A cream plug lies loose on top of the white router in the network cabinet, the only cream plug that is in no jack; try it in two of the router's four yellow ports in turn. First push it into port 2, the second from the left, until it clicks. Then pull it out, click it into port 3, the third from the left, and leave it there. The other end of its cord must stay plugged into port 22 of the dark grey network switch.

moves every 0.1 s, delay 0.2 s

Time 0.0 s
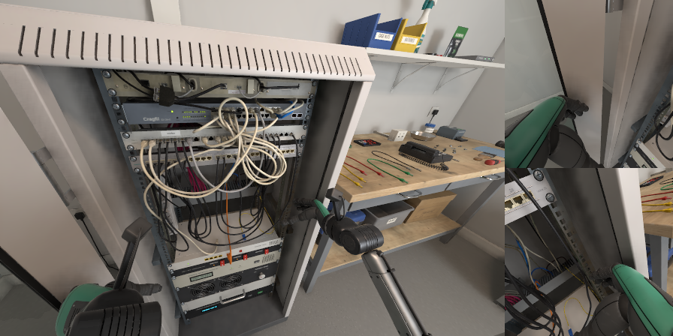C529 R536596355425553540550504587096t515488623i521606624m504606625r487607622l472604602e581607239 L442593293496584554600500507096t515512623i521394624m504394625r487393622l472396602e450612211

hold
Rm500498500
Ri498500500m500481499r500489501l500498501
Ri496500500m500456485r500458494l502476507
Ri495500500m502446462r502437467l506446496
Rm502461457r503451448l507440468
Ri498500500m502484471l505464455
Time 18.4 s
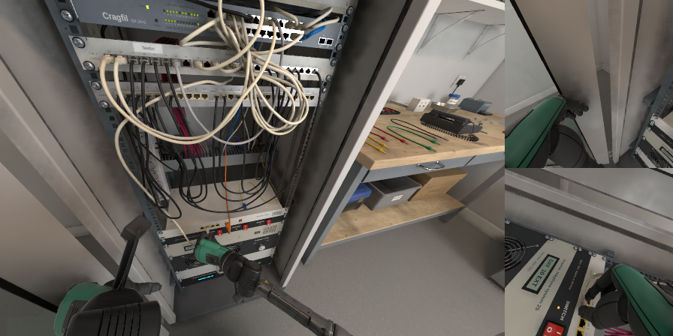C536 R472637335477532592403491479000t516536625i516557627m506545562r490543556l478541551e576604252 L446599282499590544600498507096t515512623i521394624m504394625r487393622l472396602e454608198

hold
R499501500
R499501500
hold
hold
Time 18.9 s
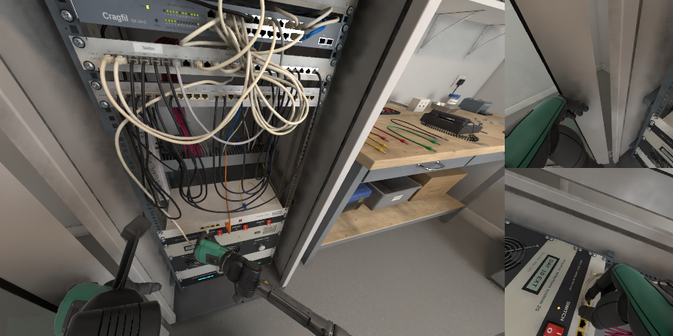C536 R472637335477532592403491479000t516536625i516557627m506545562r490543556l478541551e576604252 L446599282499590544600498507096t515512623i521394624m504394625r487393622l472396602e454608198

R500497501495498501500
R501495502490496501500
R501494503488495502500
R501494504488495502500
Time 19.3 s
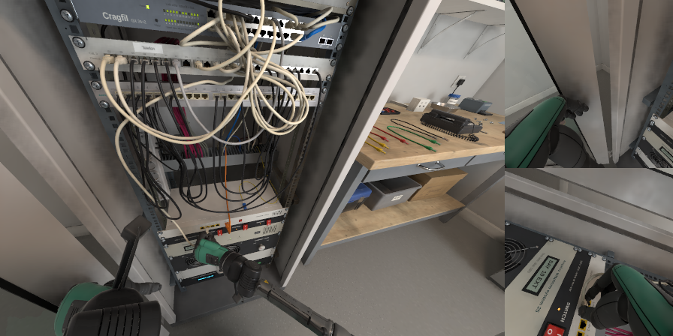C536 R472637335476534591403490478000t515536625i516557627m506545562r490543556l478541551e577603254 L446599282499590544600498507096t515512623i521394624m504394625r487393622l472396602e454608198

R500494504490495500500
R500496505494496497500
R500497506497498496500
R499498506500499497500
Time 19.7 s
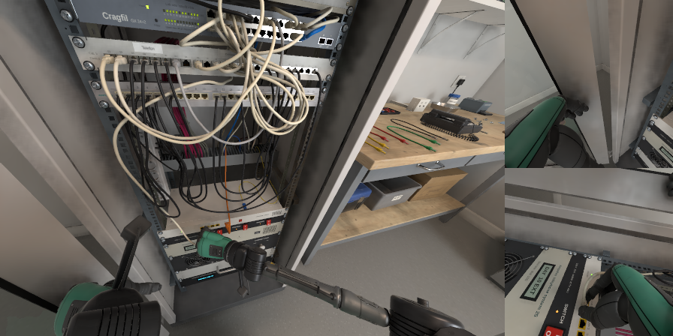C536 R472635335469548582405485473000t516536625i516557627m506545562r490543556l478541551e584594269 L446599282499590544600498507096t515512623i521394624m504394625r487393622l472396602e454608198

R499499504501500498500
hold
R499499504500500500500
hold
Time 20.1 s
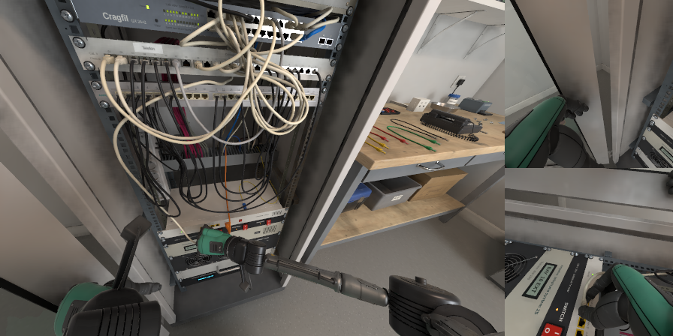C536 R472635336470551581405489472000t516536625i516557627m506545562r490543556l478541551e585590275 L446599282499590544600498507096t515512623i521394624m504394625r487393622l472396602e454608198

hold
R499499505t504542477i509458474
R498499506t505545474i510455471
R498499508t505545473i510455470
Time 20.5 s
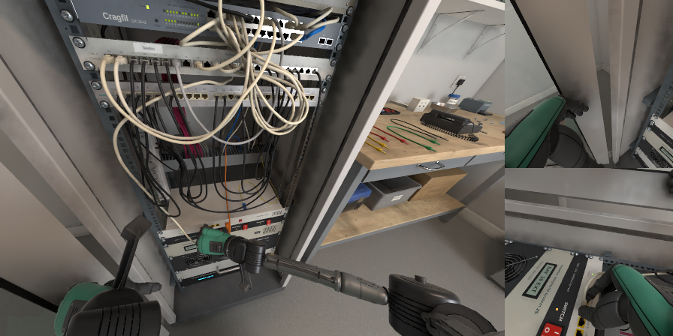C536 R472635336470551581405489472000t516536625i516557627m506545562r490543556l478541551e585590275 L446599282499590544600498507096t515512623i521394624m504394625r487393622l472396602e454608198

R497499508i510454469
hold
R497499506t505544474
hold
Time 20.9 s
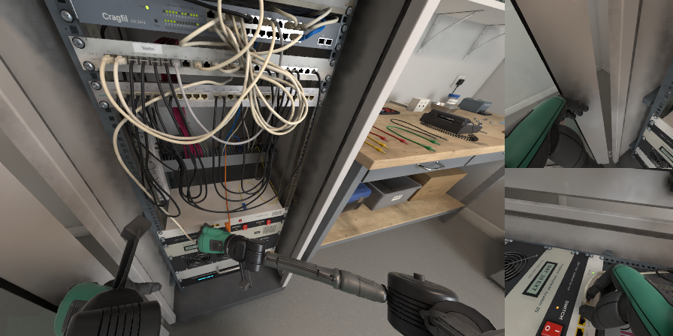C536 R472635337470551581405489472000t515538625i516558627m506545562r490543556l478541551e584590276 L446599282499590544600498507096t515512623i521394624m504394625r487393622l472396602e454608198

hold
R498499510
R499499513
R499499513t506544474i510454470
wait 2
